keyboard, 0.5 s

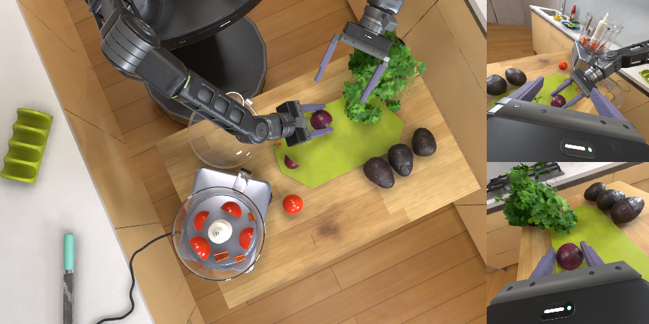R 223 1130 256, 78 58 23, 29 0 -96, 59. L 238 981 302, -38 48 -79, -92 -6 40, 110. Camera 1179, 0 99 12, 100 0 0

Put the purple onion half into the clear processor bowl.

R> r16 x10 L> r16
